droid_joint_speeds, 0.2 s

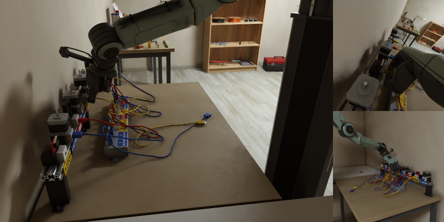R joints 8 35 40 -43 -76 122, 677 -238 99, 25 -14 -96, -41 -91 3, 0, tips 22 43 128, 24 70 132, 8 54 76, -14 52 68. Torso joints 834. Base. Camera 834 571 434, -42 -80 -43, -88 47 -1

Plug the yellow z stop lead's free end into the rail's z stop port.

[0.00, -0.18, 0.34, 0.03, -0.11, -0.11, 1.00, -0.020, -0.079, 0.050, -0.021, 0.081, 0.060, 0.000, 0.000, 0.000, 0.000, 0.000, 0.000, 0.000, 0.000, 0.000, 0.00]
